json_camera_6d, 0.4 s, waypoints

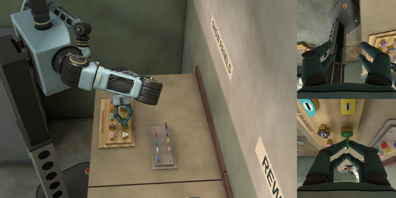R -116 103 1601, 7 97 24, 100 -8 4, 0, tips 19 -5 130, 19 10 130, -19 4 130, -19 -5 130. L -347 -142 1793, -8 95 32, 98 14 -16, 64, tips 18 40 131, 19 -40 131, -19 -40 131, -19 40 131. Base. Camera 1255, -1 -73 -68
{"right": {"position": [-0.116, 0.103, 1.601], "rotation": [-0.058, -0.237, 0.970, 0.996, -0.082, 0.039], "gripper": 0.000, "thumb": [0.019, -0.005, 0.130], "index": [0.019, 0.010, 0.130], "middle": [-0.019, 0.004, 0.130], "ring": [-0.019, -0.005, 0.130]}, "left": {"position": [-0.347, -0.142, 1.793], "rotation": [0.197, -0.294, 0.935, 0.977, 0.141, -0.162], "gripper": 0.064, "thumb": [0.018, 0.040, 0.131], "index": [0.019, -0.040, 0.131], "middle": [-0.019, -0.040, 0.131], "ring": [-0.019, 0.040, 0.131]}, "base": [0.000, 0.000, 0.000]}

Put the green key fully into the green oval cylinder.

{"right": {"position": [-0.115, 0.111, 1.609], "rotation": [-0.059, -0.237, 0.970, 0.996, -0.083, 0.040], "gripper": 0.000, "thumb": [0.018, 0.023, 0.110], "index": [0.019, -0.031, 0.097], "middle": [-0.019, -0.035, 0.095], "ring": [-0.019, 0.032, 0.096]}, "left": {"position": [-0.347, -0.142, 1.793], "rotation": [0.197, -0.294, 0.935, 0.977, 0.142, -0.161], "gripper": 0.065, "thumb": [0.018, 0.040, 0.131], "index": [0.019, -0.040, 0.131], "middle": [-0.019, -0.040, 0.132], "ring": [-0.019, 0.041, 0.131]}, "base": [0.000, 0.000, 0.000]}
